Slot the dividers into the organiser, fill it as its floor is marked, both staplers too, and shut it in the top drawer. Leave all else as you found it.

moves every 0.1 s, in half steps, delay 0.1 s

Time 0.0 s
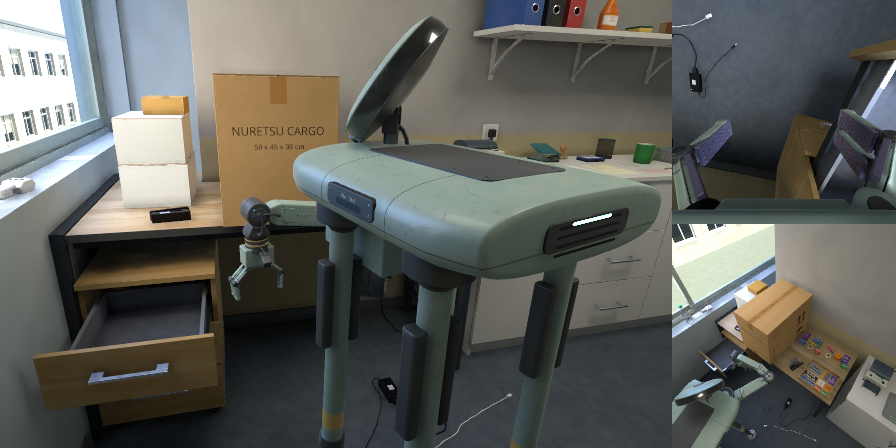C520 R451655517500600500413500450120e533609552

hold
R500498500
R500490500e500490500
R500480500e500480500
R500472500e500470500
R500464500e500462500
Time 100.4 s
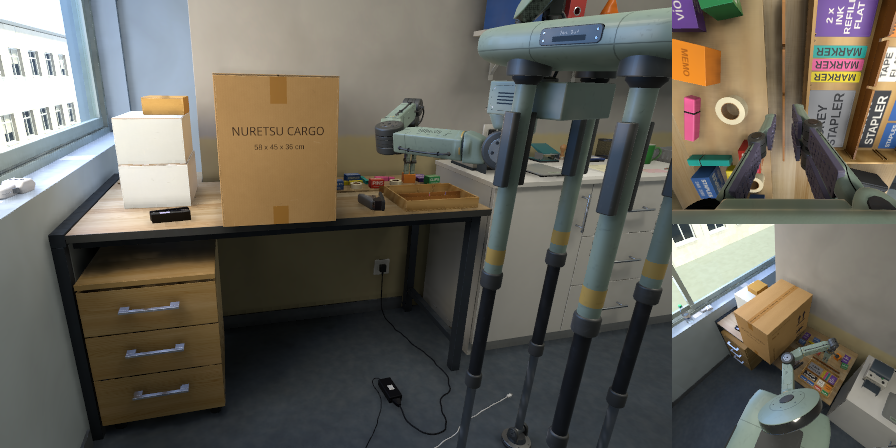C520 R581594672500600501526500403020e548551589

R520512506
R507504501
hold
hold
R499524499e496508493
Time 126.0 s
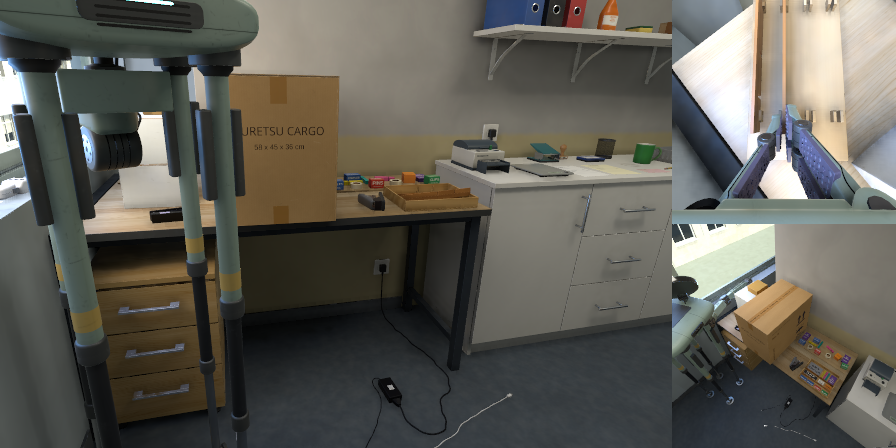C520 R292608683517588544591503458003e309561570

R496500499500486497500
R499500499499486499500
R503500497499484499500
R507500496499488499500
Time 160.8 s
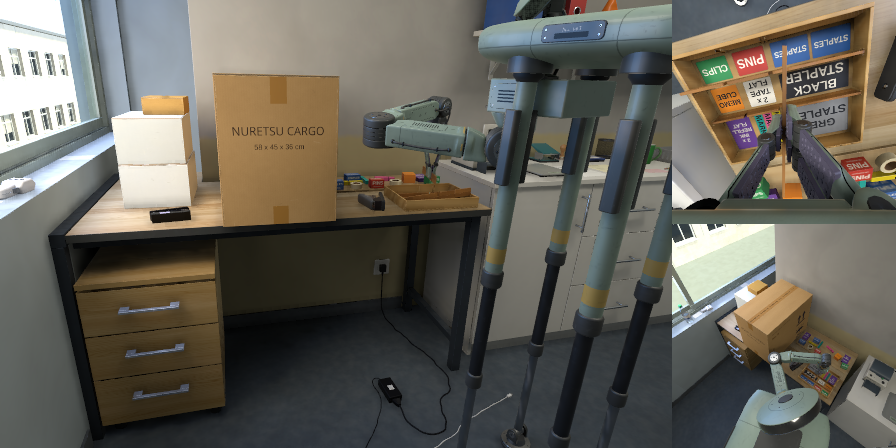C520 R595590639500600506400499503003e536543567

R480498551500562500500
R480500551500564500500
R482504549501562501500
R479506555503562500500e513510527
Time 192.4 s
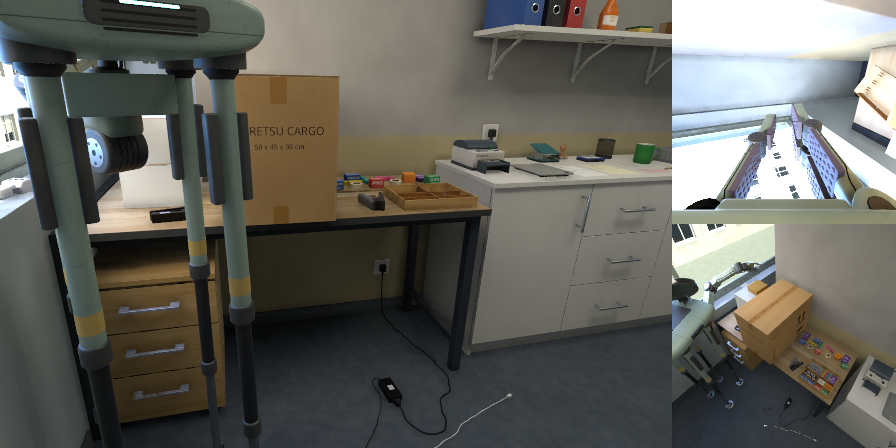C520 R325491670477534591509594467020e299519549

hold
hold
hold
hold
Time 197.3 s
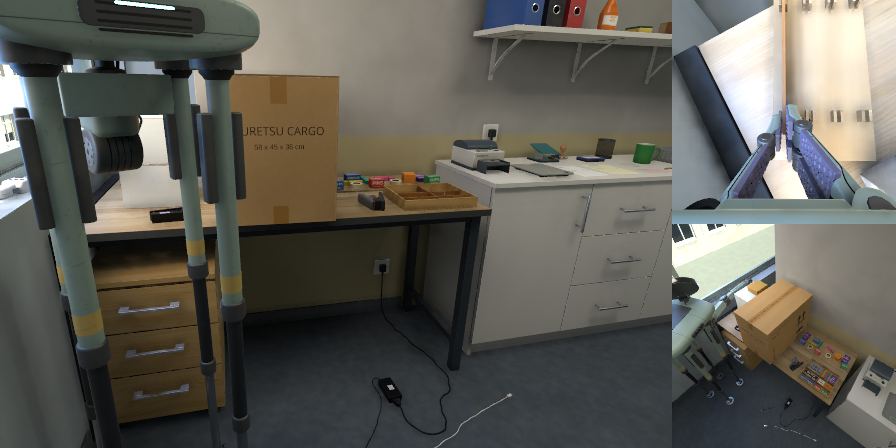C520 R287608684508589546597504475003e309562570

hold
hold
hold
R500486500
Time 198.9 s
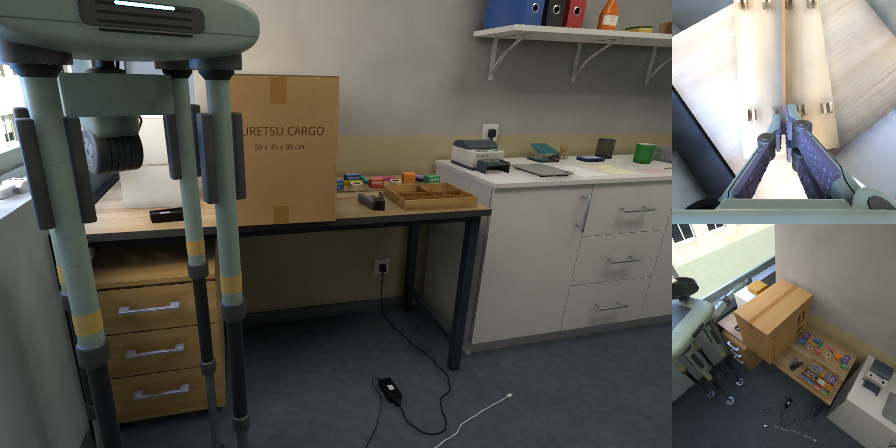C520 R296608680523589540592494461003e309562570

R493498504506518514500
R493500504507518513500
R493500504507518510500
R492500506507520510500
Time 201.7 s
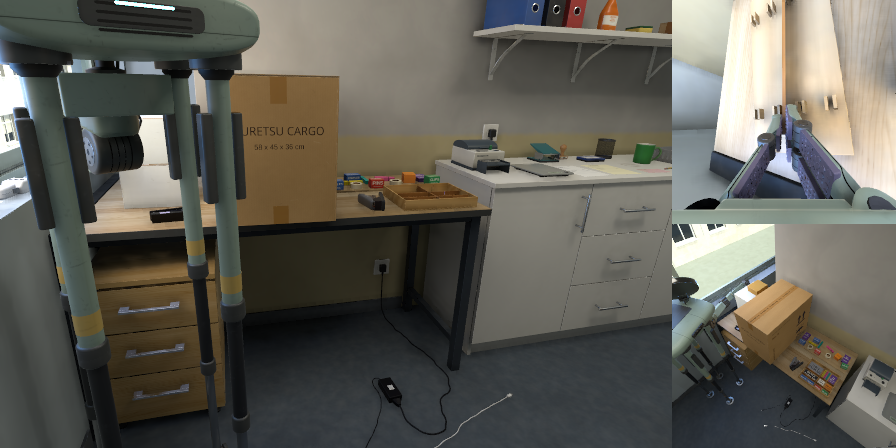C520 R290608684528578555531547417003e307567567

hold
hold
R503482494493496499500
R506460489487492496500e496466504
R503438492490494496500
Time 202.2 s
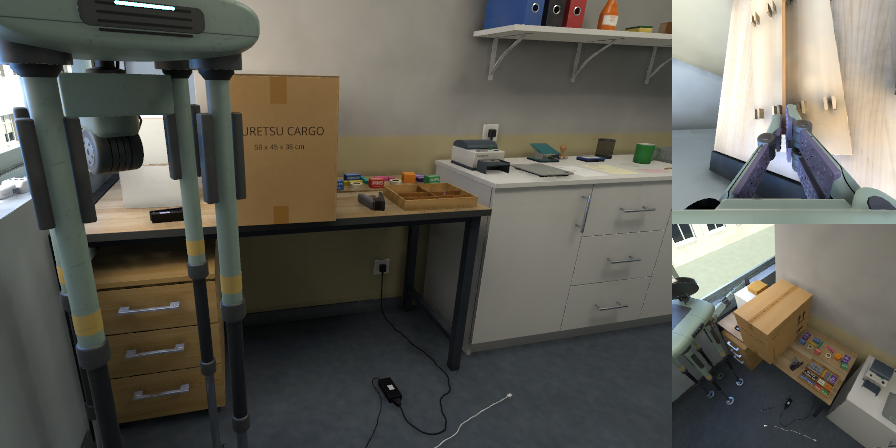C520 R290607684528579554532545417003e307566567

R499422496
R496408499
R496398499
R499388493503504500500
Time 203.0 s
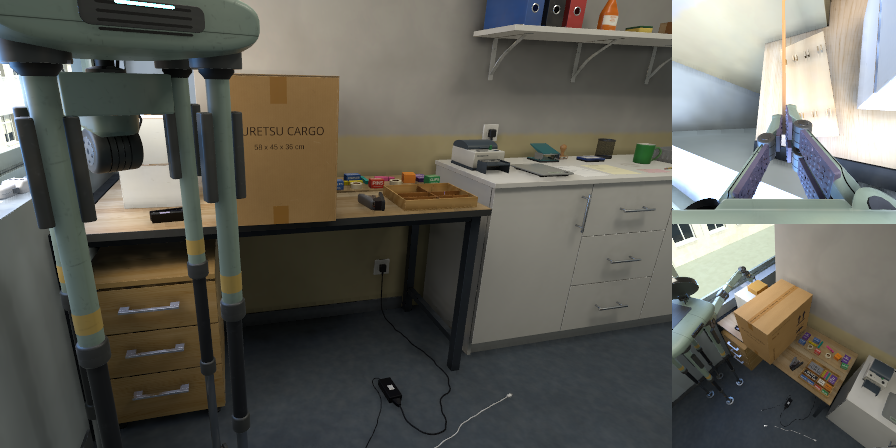C520 R290565680531579554529546416003e306544568

R510382473517520503500
R514384475517520503500
R524388479518518504500
R541396490531514506500
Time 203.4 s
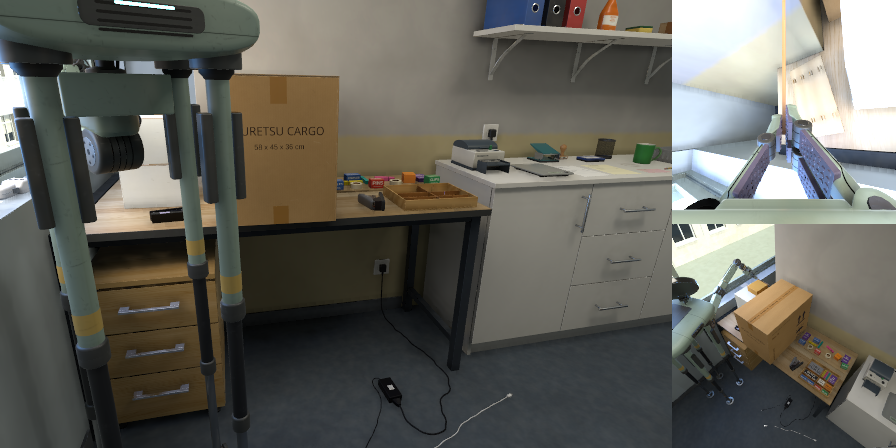C520 R292540674536573558516557419003e304534564

R551408500542508506500
R562416503549506504500e453548456
R576416506552506504500e466550469
R588426506542502506500e483542483
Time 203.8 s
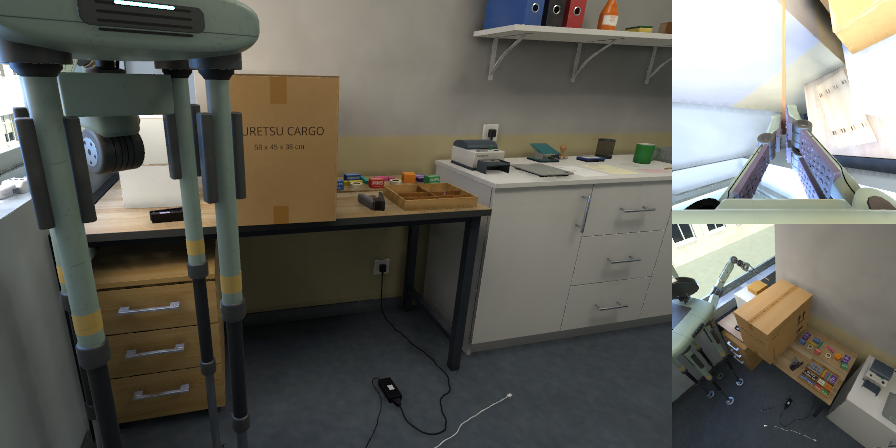C520 R303519673538556574507578438003e297538557

R593436506530498504500e496520496
R603446504518494501500e503498503
R606454502508490500500e508476508
R609458502506488500500
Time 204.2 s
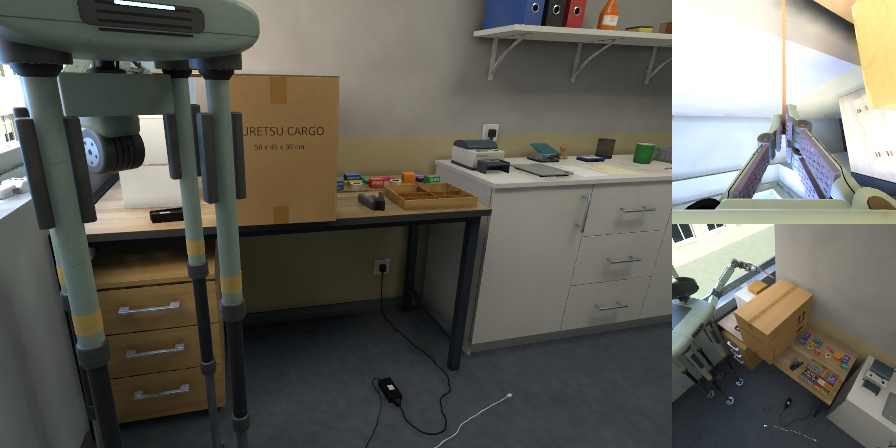C520 R323504674535538586505591458003e295542555

R609460502503486500500
R603462502503488500500
R593464500504490501500e528456520
R574472500503492500500e525464517
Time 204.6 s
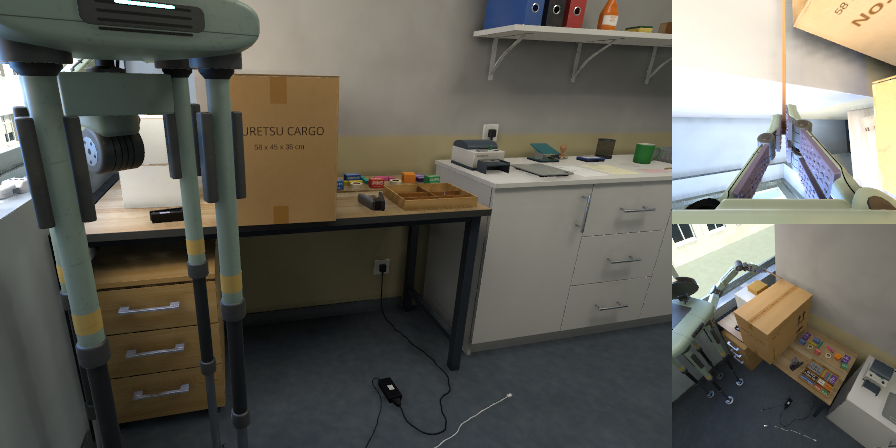C520 R347495674526535590509592461003e300534559

R545482500503494500500e518474513
R525490500
R508496500501498499500
hold
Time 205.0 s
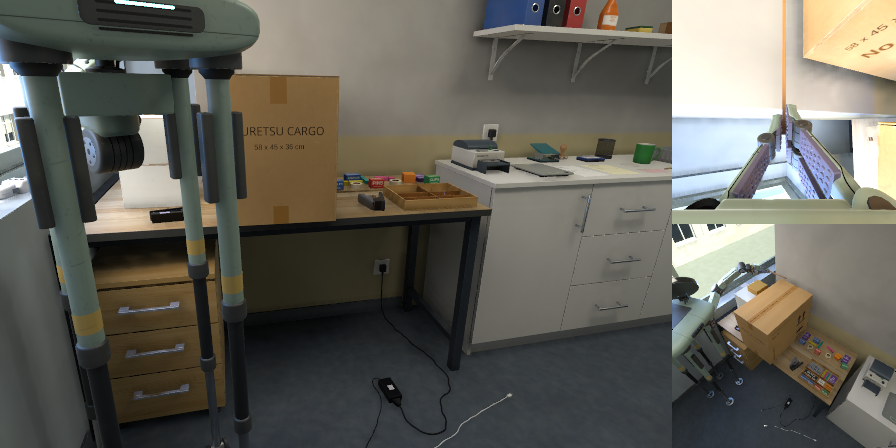C520 R358491674521533592510593464003e304528562

hold
hold
B495499500
B487497500
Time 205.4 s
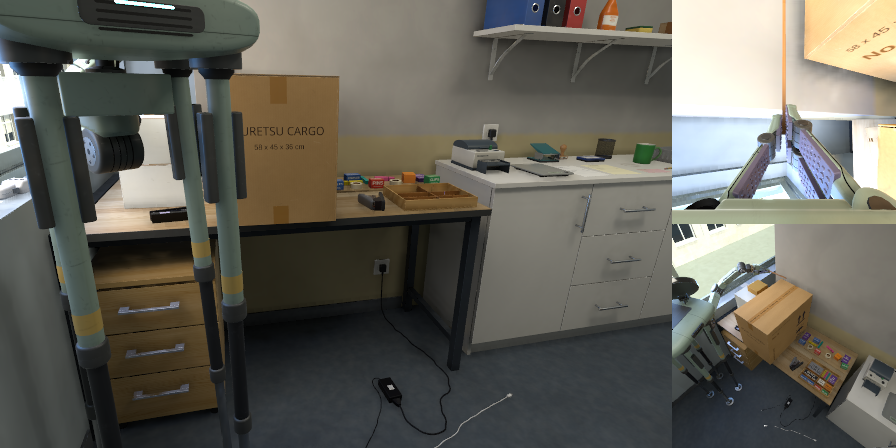C520 R359491674521533592511593464003e304528562

B478495499
B469494499
B460492499
B452490499
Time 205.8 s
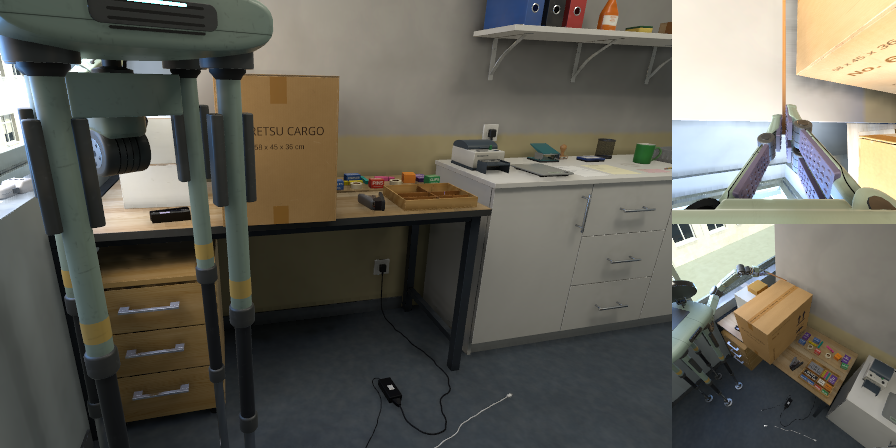C520 R367491667521533592511593464003e311528556

B446489499
B441488499
B438488499
B435487498
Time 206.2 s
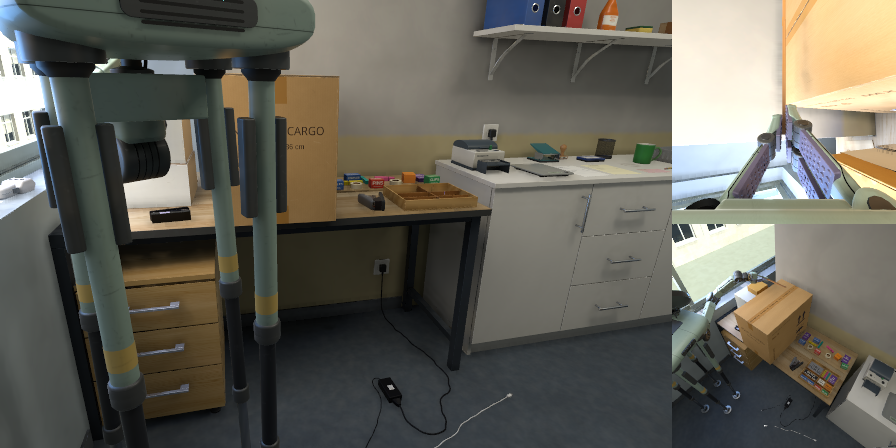C520 R386491650522533592511593464003e329528540

B435487498
B433486498
B435486499
B438487499
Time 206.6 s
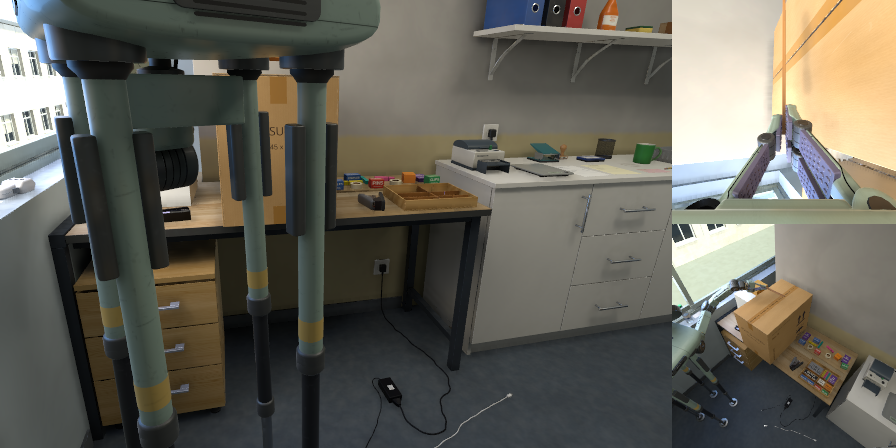C520 R409490630522533592510593464003e351528521

B441488499
B447490498
B454491499
B463492499
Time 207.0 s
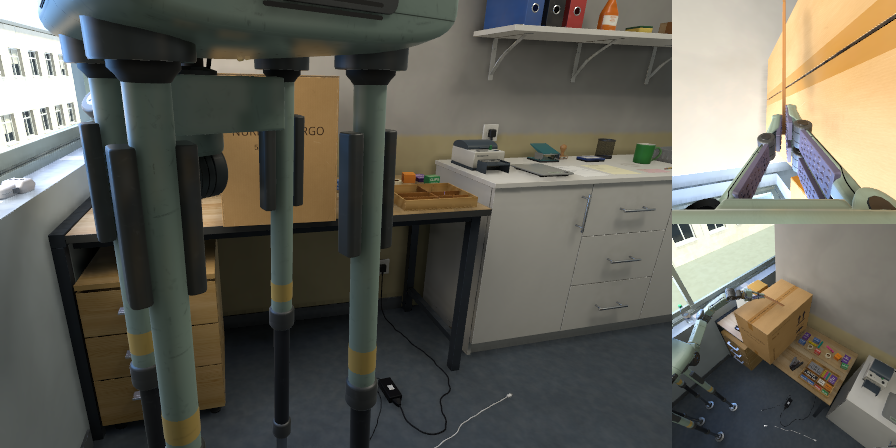C520 R429490613522533592510593464003e371528503

B470494499
B478496499
B488498500
B497498500
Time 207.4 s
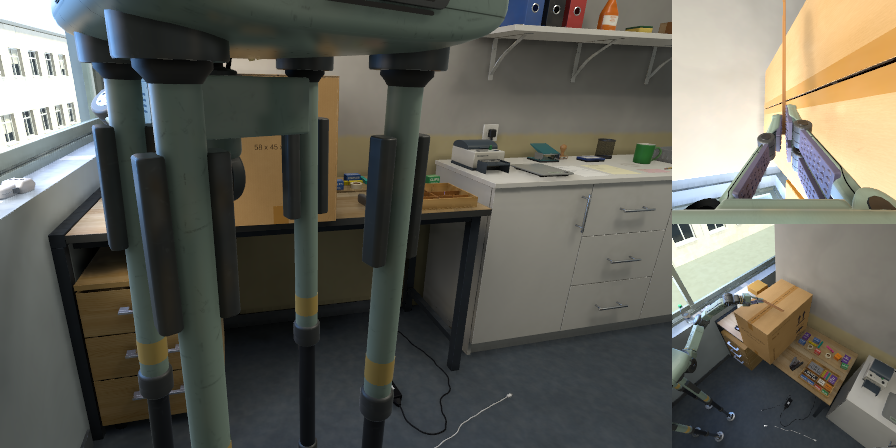C520 R438490605522533592510593464003e381528494

B500497500
B498494500
B496490500
B495486499
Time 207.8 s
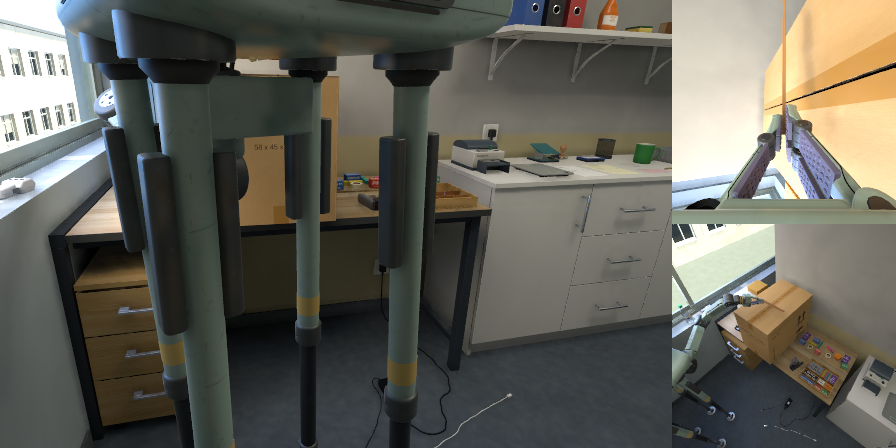C520 R440490606523533592510593464003e383528494

B494483499
B492479499
B491476499
B490473499
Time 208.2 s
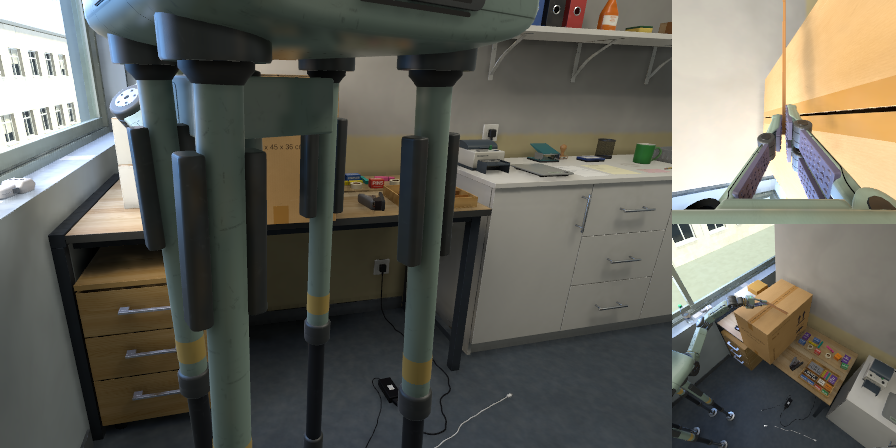C520 R449490608523533592510593464003e391528496

B490471499
B489468499
B488466498
B487463498
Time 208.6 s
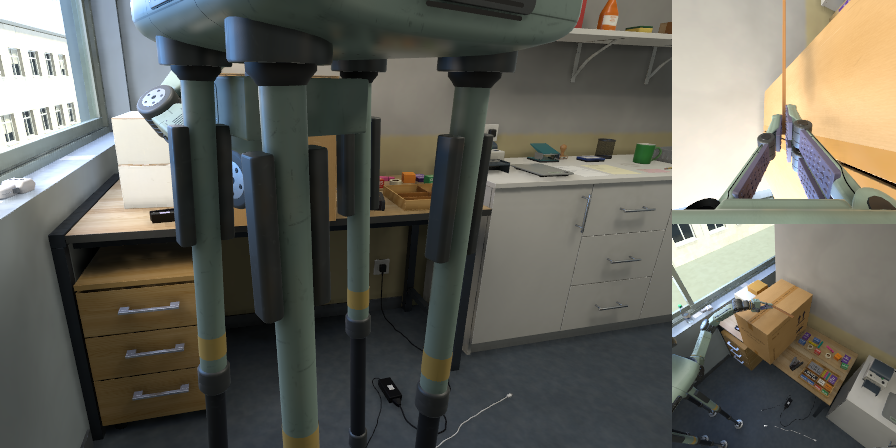C520 R463490612523533591510593464003e404528500

B487462498
B486460498
B486459498
R500500500 B485458498
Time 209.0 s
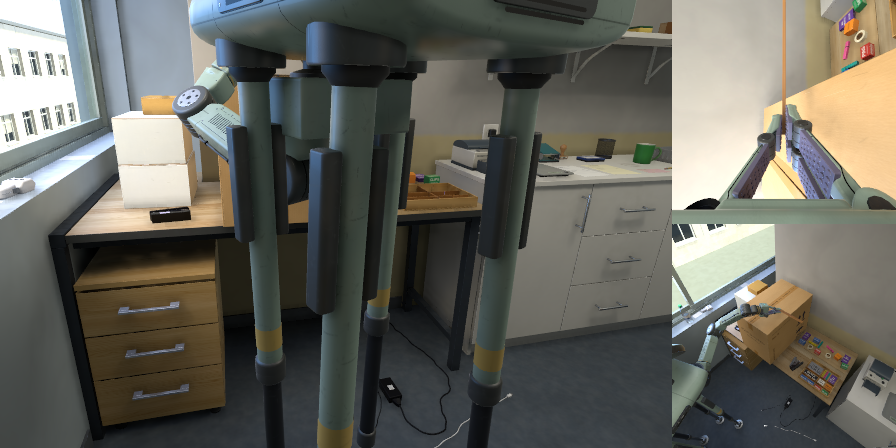C520 R482491617524533591510593464003e422528506

B484456498
B484456498
B485456498
B485456498
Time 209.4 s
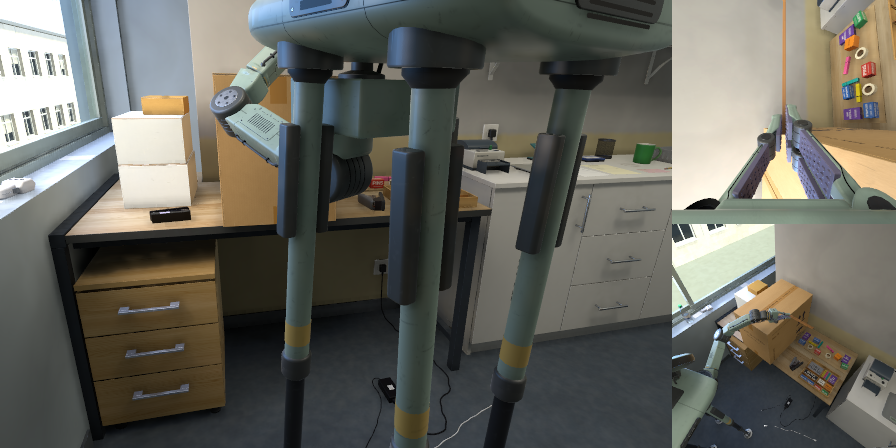C520 R503490623524533591509593464003e442528511

B485455498
B484456498
B485457498
B485458498
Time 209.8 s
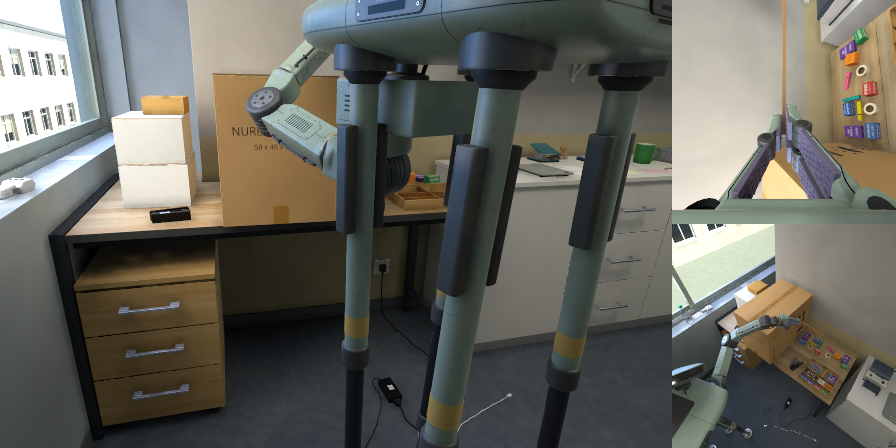C520 R524491628525533591509593464003e462528517

B486459498
B487462499
B487464499
B488466499
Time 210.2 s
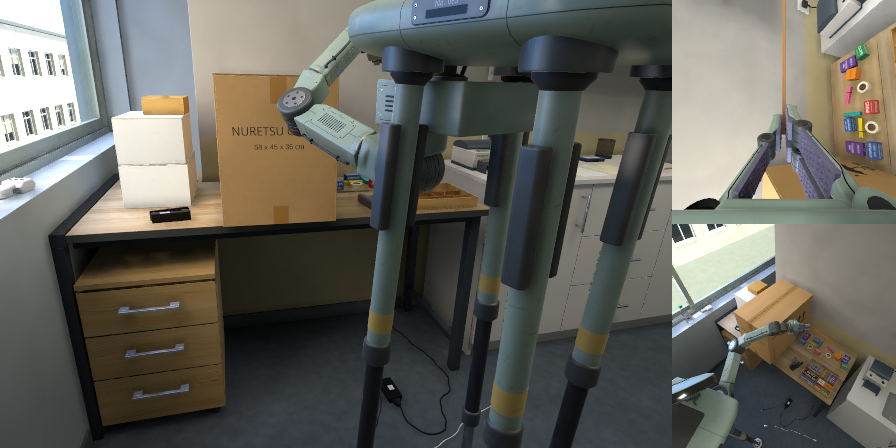C520 R543491633525533591509593464003e481528523

B489469498
B490471498
B491474499
B492477499
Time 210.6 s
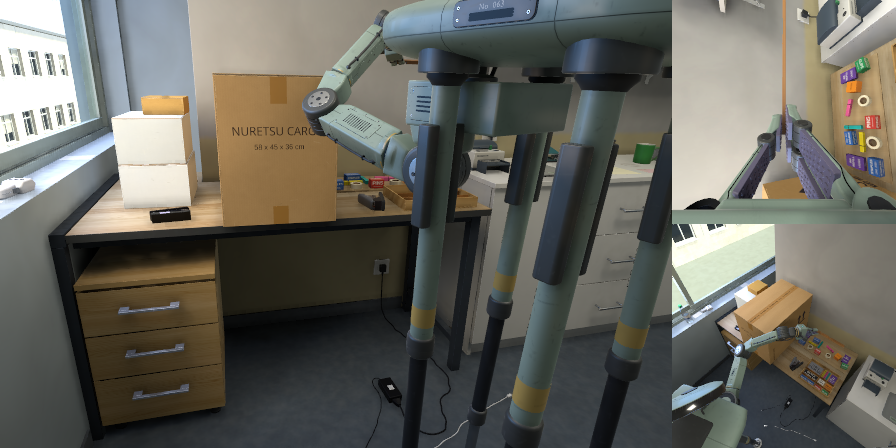C520 R558491637526533591509593464003e496528527

B493480499
B494483499
B495487500
B497491500
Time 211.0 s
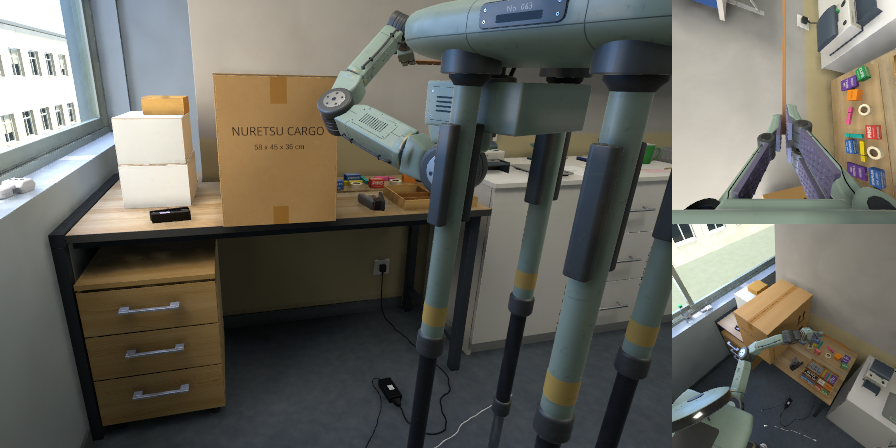C520 R567491639526533591509593464003e506528529

B498494500
hold
B501498499
B503494499
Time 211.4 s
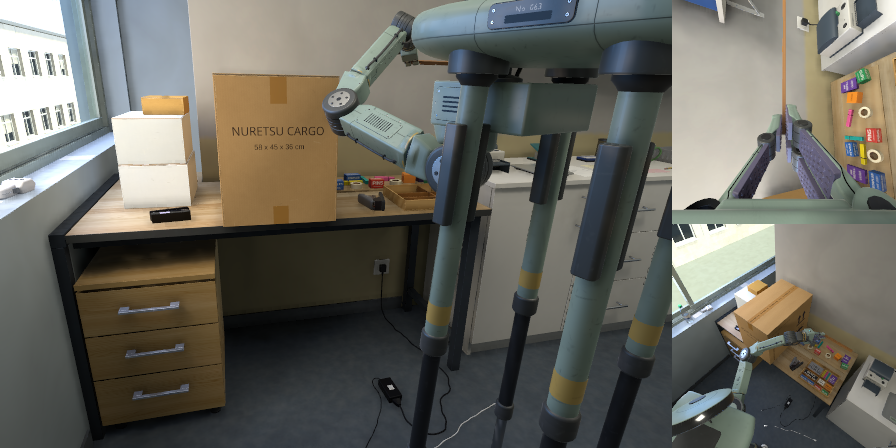C520 R569491640526533591509593464003e509528530

B504489500
B505483500
B507478499
B509474498
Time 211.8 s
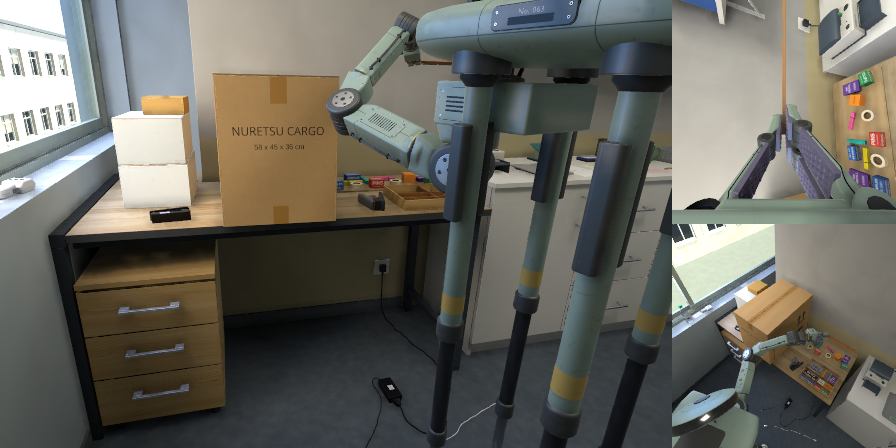C520 R573490644526533591509593464003e512528534

B511472498
B512468499
B513465499
B513462498
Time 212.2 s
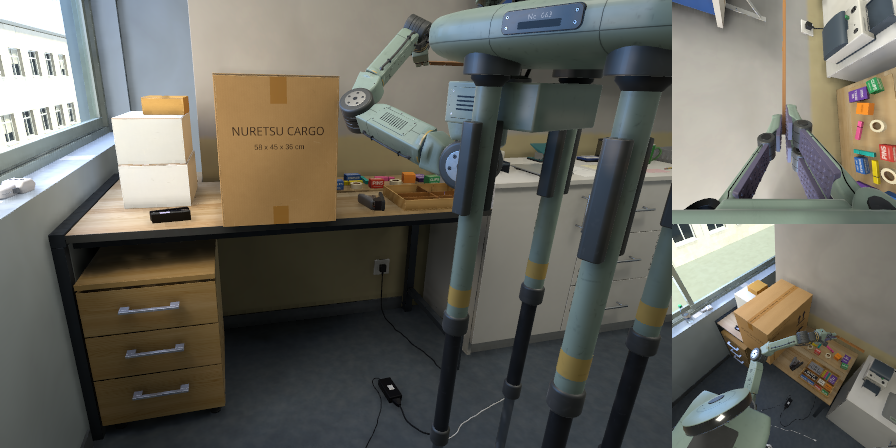C520 R582490655527533591509593464003e520528545

B514460498
B515459498
B515458498
B515458498
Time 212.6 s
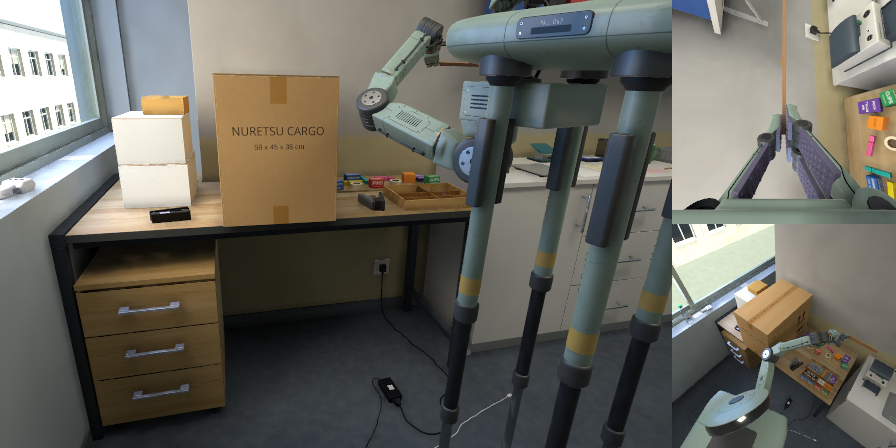C520 R595491671527533590508593463003e532528560

B515457498
B515458498
B515459498
B514462498
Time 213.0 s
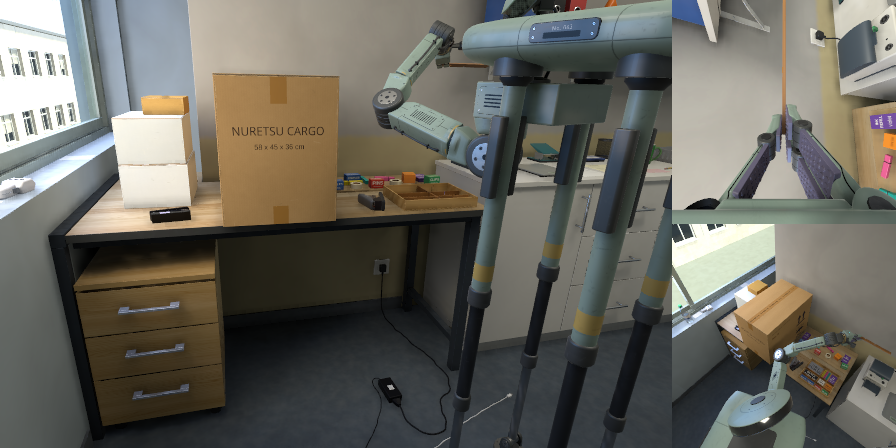C520 R609491687528533590508593463003e545528576

B513464498
B511467499
B510470499
B509475499
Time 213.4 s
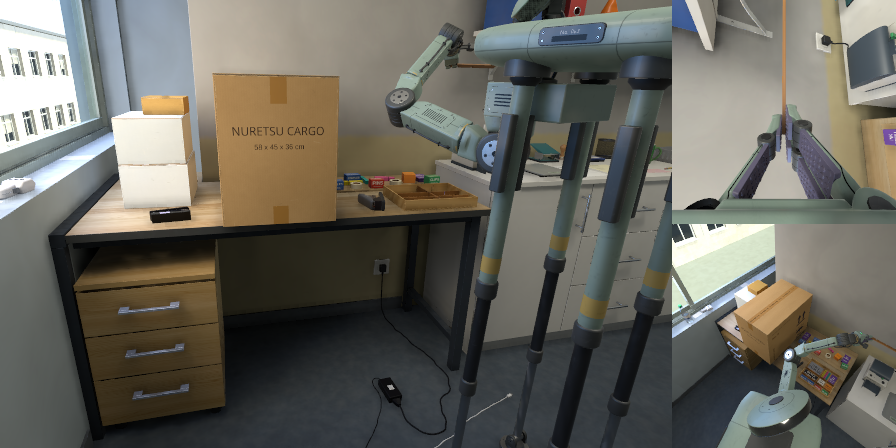C520 R620491700528533590508593463003e556528590

B508479499
B506483499
B505487499
B503492499
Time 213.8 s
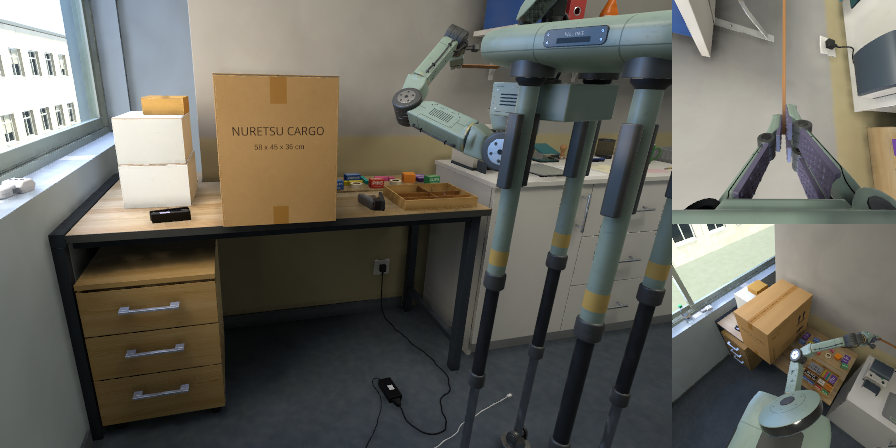C520 R627491707528533590508593463003e563528599

hold
hold
hold
R484520490493500499500
